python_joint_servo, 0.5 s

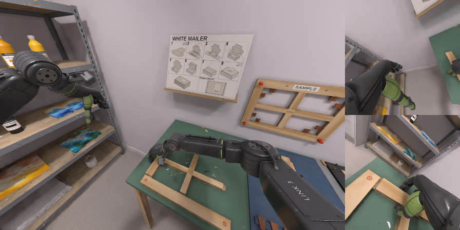R joints 78 9 -99 74 80 -39 1, 505 111 19, 0 0 -100, 40 92 0, 49, tips 15 15 124, 24 79 126, 6 79 125, -10 40 63, -22 39 57. L joints 94 64 -61 103 76 -91 35, 502 331 337, 1 0 -100, -100 0 -1, 96, tips 15 12 123, 21 -106 124, 4 -106 125, -13 -107 122, -28 -104 102. Torso joints 400. Base. Camera 113 7 590, 84 4 -54, 5 -100 0
right.servo_j([1.354, 0.154, -1.726, 1.295, 1.403, -0.683, 0.018])
right.gripper.move(0.049)
right.move_thumb(0.015, 0.015, 0.124)
right.move_index(0.024, 0.079, 0.126)
right.move_middle(0.006, 0.079, 0.125)
right.move_ring(-0.010, 0.040, 0.063)
right.move_little(-0.022, 0.039, 0.057)
left.servo_j([1.640, 1.114, -1.065, 1.792, 1.322, -1.591, 0.608])
left.gripper.move(0.096)
left.move_thumb(0.015, 0.012, 0.123)
left.move_index(0.021, -0.106, 0.124)
left.move_middle(0.004, -0.106, 0.125)
left.move_ring(-0.013, -0.107, 0.122)
left.move_little(-0.028, -0.104, 0.102)
torso.move(0.400)
base.move(0.000, 0.000, 0.000)

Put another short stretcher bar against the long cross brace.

right.servo_j([1.404, 0.169, -1.709, 1.336, 1.426, -0.721, 0.039])
right.move_thumb(0.015, 0.014, 0.124)
right.move_middle(0.006, 0.078, 0.125)
right.move_ring(-0.010, 0.040, 0.066)
right.move_little(-0.021, 0.039, 0.059)
